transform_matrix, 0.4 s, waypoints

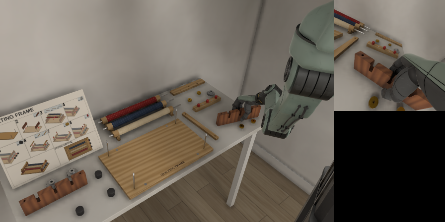R 368 -546 858, 11 13 -98, 85 -52 3, 41, tips 20 26 149, 27 86 150, 5 86 150, -16 87 145. Base. Camera 55 718 1871, 41 -66 -63, -83 -55 4
matrix: 0.510 0.853 0.113 0.368 0.843 -0.522 0.133 -0.546 0.172 0.027 -0.985 0.858; gripper: 0.041; thumb: 0.020 0.026 0.149; index: 0.027 0.086 0.150; middle: 0.005 0.086 0.150; ring: -0.016 0.087 0.145
base: 0.000 0.000 0.000

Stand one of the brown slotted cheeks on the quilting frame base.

matrix: 0.510 0.853 0.113 0.368 0.843 -0.522 0.133 -0.546 0.172 0.027 -0.985 0.857; gripper: 0.015; thumb: 0.020 0.041 0.149; index: 0.027 0.074 0.150; middle: 0.005 0.072 0.150; ring: -0.016 0.073 0.145
base: 0.000 0.000 0.001
